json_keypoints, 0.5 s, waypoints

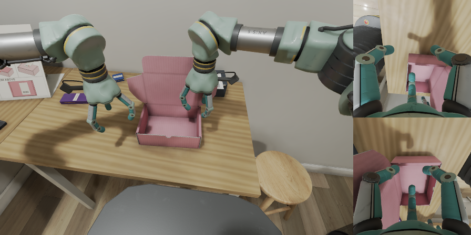R 526 -3 928, 0 -1 -100, -89 45 0, 55, tips 0 -39 149, 30 17 149, -29 17 149. L 433 256 940, 0 -1 -100, 77 64 -1, 86, tips 0 51 147, 43 -25 147, -44 -26 147. Base. Head 8 48. Camera 106 13 1340, 66 9 -75, 14 -99 0
{"right": {"points": [525.7, -2.0, 1048.1, 559.2, -19.5, 928.2, 492.1, 14.0, 928.0], "thumb": [0.0, -39.0, 148.7], "index": [29.5, 16.7, 148.9], "middle": [-29.3, 16.6, 148.8]}, "left": {"points": [432.6, 257.7, 1059.8, 473.4, 289.9, 939.4, 392.1, 222.5, 940.1], "thumb": [0.0, 51.1, 146.6], "index": [43.4, -25.1, 146.5], "middle": [-44.2, -25.7, 147.0]}, "base": [0.0, 0.0, 0.000], "head": [0.140, 0.839]}

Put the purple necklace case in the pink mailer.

{"right": {"points": [525.1, -9.7, 1224.7, 580.0, -37.7, 1104.8, 470.0, 17.2, 1104.6], "thumb": [0.0, -60.0, 146.7], "index": [51.5, 29.7, 147.0], "middle": [-51.4, 29.6, 146.8]}, "left": {"points": [431.0, 257.5, 1060.5, 472.0, 289.8, 940.2, 390.6, 222.3, 940.8], "index": [42.9, -25.3, 146.5], "middle": [-44.0, -25.5, 147.0]}, "base": [-0.1, -0.1, 0.000]}
